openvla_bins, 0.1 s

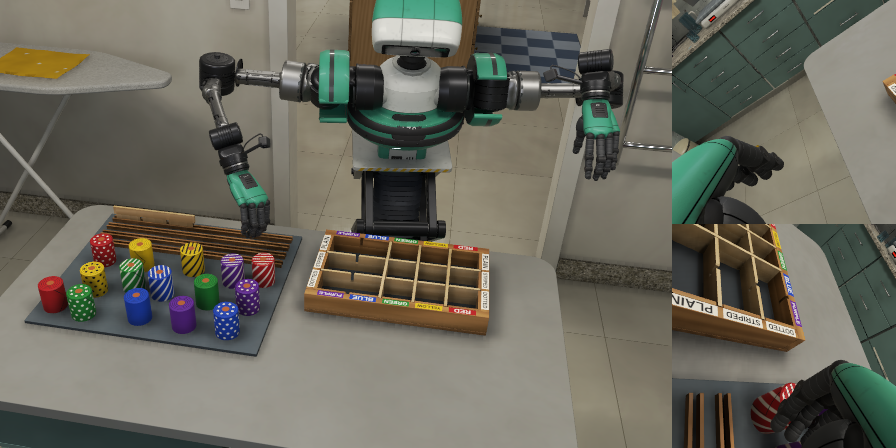R -195 9 1693, -12 87 47, 68 42 -61, 20, tips 15 29 125, 21 64 125, 4 64 126, -12 65 122, -28 67 109. L 559 -141 1621, -2 83 55, 0 -55 83, 96, tips 15 12 123, 21 -106 124, 4 -106 125, -13 -107 122, -28 -104 102. Base. Camera 1057, 2 -83 -55

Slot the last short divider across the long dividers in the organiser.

112 122 136 128 138 135 55 128 128 128 128 128 128 128 128 128 128 128 128 128 128 128 128 128 128 128 128 128 255 128 128 128 128 128 128 128 128 128 128 128 128 128 128 128 128 128 128
